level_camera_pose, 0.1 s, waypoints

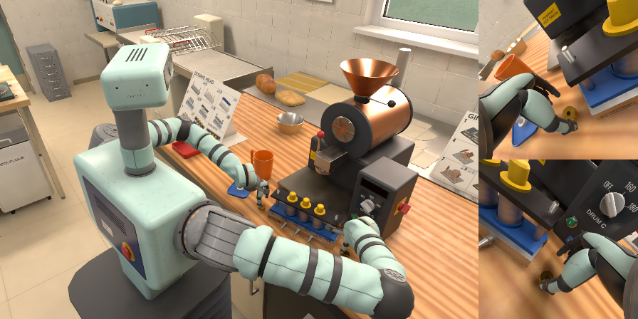R 333 823 700, -17 98 12, 60 1 80, 35, tips 13 7 104, 13 72 105, 6 37 62. L 81 823 914, 11 99 -7, -44 -1 -90, 34, tips 13 -7 105, 13 -71 106, 5 -37 62. Base. Camera 870, -1 57 82, 100 1 0
R583706425483598512560501580035t500500500i500500500m500500500 L520706479511599493456499410034t500500500i500500500m500500500 B500500500

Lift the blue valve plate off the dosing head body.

R583701431458585531560500580035 L524701478537589473443499418034t500499500m500499499 B500499500
